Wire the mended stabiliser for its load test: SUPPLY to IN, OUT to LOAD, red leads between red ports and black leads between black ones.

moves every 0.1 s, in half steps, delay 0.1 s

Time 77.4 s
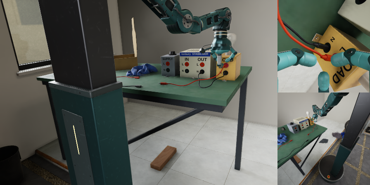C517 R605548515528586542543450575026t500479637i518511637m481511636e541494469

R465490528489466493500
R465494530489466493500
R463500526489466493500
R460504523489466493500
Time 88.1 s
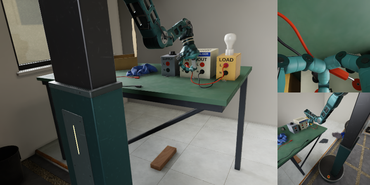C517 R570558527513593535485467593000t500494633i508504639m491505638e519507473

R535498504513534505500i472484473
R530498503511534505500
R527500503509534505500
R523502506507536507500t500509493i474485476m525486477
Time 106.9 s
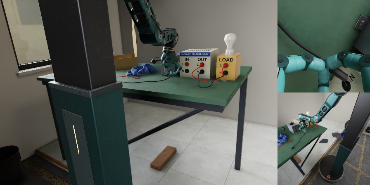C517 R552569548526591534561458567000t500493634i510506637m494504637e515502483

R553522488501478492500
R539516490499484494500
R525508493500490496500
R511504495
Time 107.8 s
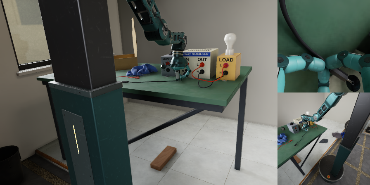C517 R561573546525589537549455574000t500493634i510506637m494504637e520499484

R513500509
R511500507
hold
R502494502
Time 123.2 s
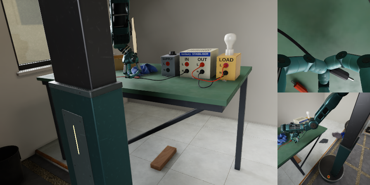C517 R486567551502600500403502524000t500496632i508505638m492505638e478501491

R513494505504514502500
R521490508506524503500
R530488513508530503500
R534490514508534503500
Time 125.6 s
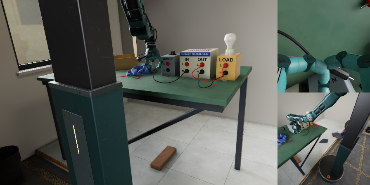C517 R525561563515594532518466592000t500496632i508505638m492505638e503493497

R528490503510534503500
R527492503508534503500
R527492503508532503500
R525492503506528503500
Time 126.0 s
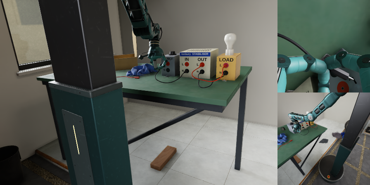C517 R530559564520592533539461583000t500496632i508505638m492505638e507494496

R520492502506524503500
R514494502504516502500
R508498501502510500500
hold
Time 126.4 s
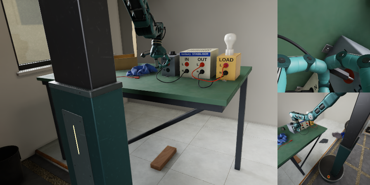C517 R534558564524591533552459575000t500496632i508505638m492505638e508493496

hold
hold
hold
Rt500505496i477487480m523487480
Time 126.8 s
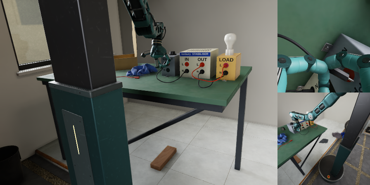C517 R534558564525591533553459574000t500497631i508505638m492505638e508493496

Rt500503498i480488484m520488484
R500510500t500501499i483490487m517490487e502510500
R500526500t500499500i485492489m514492489e502528500
R502540500t500498501i489494492m511494492e502540500
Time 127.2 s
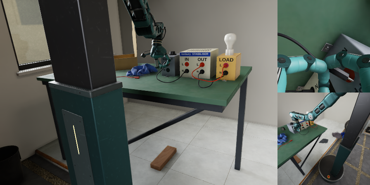C517 R534559564525591533553459574000t500495633i509505640m491505640e508496496

R502548500t500498501i489494493m510494493e502542500
R500550500e500540500
R500542500e500540500
R500528500e500542498
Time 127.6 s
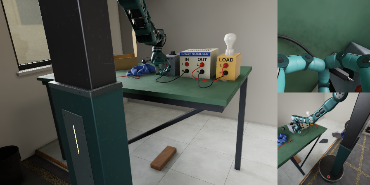C517 R535570564525591533553459574002t500493634i509505640m491505640e508505496

hold
hold
hold
hold
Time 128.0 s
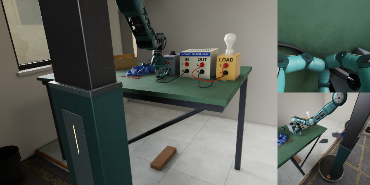C517 R535572564525591533553458574002t500493634i508505640m491505640e508508496

hold
hold
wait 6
R506500503500500502500
R515500504
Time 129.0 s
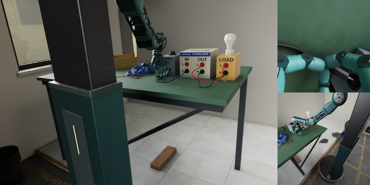C517 R535572565524591533553459574002t500493634i508505640m491505640e509508496

R515500504
R510502503
R506500503502500500500
R504496504
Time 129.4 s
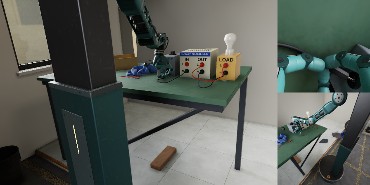C517 R537572565524591534553459574002t500493634i508505640m491505640e510506497

R500490502
R498484500
R498478502
R500476502500502500500
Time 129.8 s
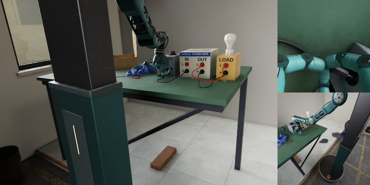C517 R537570565524591534553459574002t500493634i508505640m491505640e510507497

R502474504
R505476506
R505484506
Rm511494492
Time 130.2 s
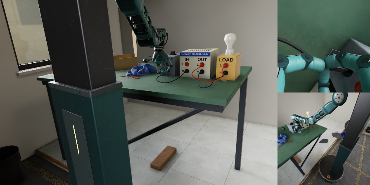C517 R537566565524591533554459574002t500493634i508505640m491505640e510506497

Rt500501499i489493491m512493491
Ri488493491
Rt500502499i487493490m513492490
Ri487492489m514492489
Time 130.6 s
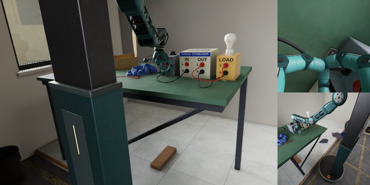C517 R537566565524591533554459574001t500493634i508505640m491505640e510506497

Rt500503499i486492489
Ri485491488m515491488
Rt500503498i484491487m516491487
Rt500503498
R502498504i483490486m517490486
R505498509t500504497i482490485m518490485
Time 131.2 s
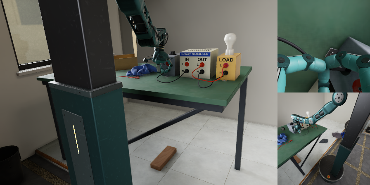C517 R537566565524591533554459574000t500495634i508505640m491505640e510506497

R512498517
R517496524t500505496i481489484m519489484
R521496530i480489483m519489483
R526496533t500506495i480488482m520489482
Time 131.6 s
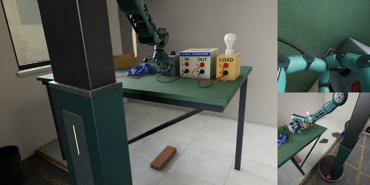C517 R538566567523592532554460574000t500495633i508505640m492505640e512501501

R526496533
R526496535t500506496i479488482m521488482
R524496532t500507496i478488481m521488481
R515496523t500507495i478487480m522487480
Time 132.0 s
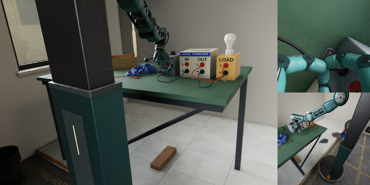C517 R538566567523592531554461575000t500495633i508505639m492505639e513498502

R507496511
R502498504t500508495i477487479m523487479
R498498496t500508494i476486477m523486477
R498496496t500508494m524486477
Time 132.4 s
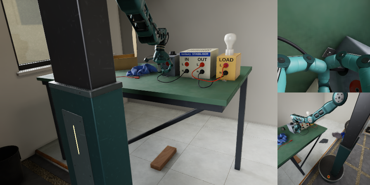C517 R538566567524591533554459574000t500496632i508505639m492505639e511505498

R500498498t500508494i475486476m525486476
Ri474485475m525485475
Rt500508494i474485474m526485474
Rm525485474
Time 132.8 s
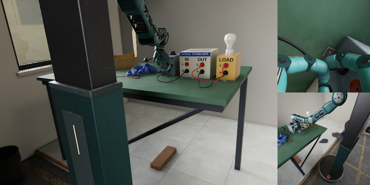C517 R538566567524591533554459573000t500497632i508505640m492505640e511505498

Rt500501497i483490482m517490482
Rt500490502i499499492m501499492
Rt500483504i509505496m491505496
Rt500483505i511506497m489506497
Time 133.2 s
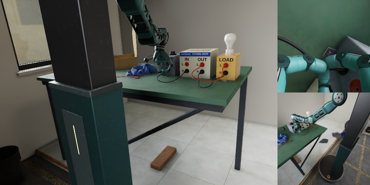C517 R538566567524591533554459573003t500493632i509505638m491505638e511505498

Rt500484506i511506499m489506499
Rt500489503i505503500m495503500
Ri501501501m499501501
hold
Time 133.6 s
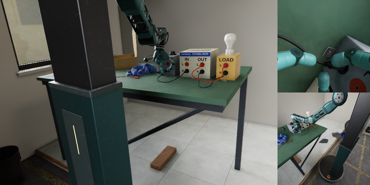C517 R538565566524591534554459573030t500475637i520511636m480511636e511505498

hold
R500500500t500500501
R500498500502500500500t500501501
R500498500504500498500t500502501
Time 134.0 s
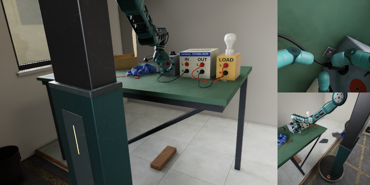C517 R538565566524591534554459573030t500474637i519511637m481511637e511505498

R500498498506500497500t500503501
R498496498510500497500t500503500
R500494498512500497500t500503499
R500494498511500495500t500503499
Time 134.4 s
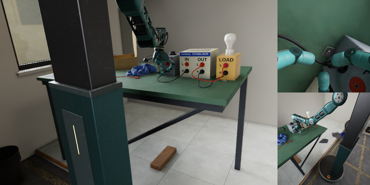C517 R537565566526589539553454571028t500476638i519511637m481511637e509510494

R498490496513500494500t500503499
R495486494515500494500t500503499
R493480493517500494500t500501499
R493476491517500494500
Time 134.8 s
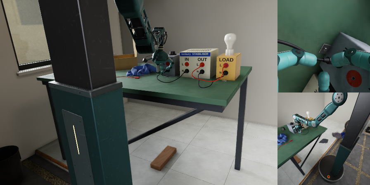C517 R537562566529583548551444565026t500480637i519511637m481511637e507517487

R495480492513500494500t500499500
R498488496508500497500
R498496500504500498500
R500500500
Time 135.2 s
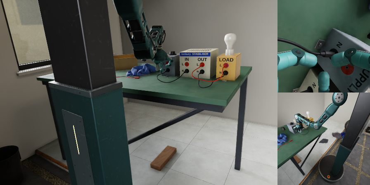C517 R536558564532577555549437560026t500479637i519511637m481511637e505520483

hold
hold
R495496507500506504500
R487494513501512506500
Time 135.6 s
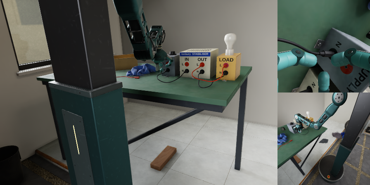C517 R536558564532577555550437560027t500479637i519511637m481511637e505520484

R480492518501520510500
R474488523502528514500
R470488521500532516500
R466492516500532516500
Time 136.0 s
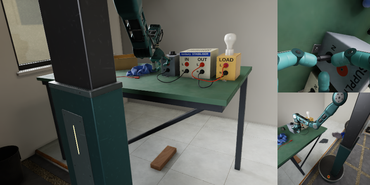C517 R531556569535580549564441549027t500479637i519511637m481511637e504516489

R465496510498532516500
R467498508496530517500
R466500506496530519500
R466502504498532518500
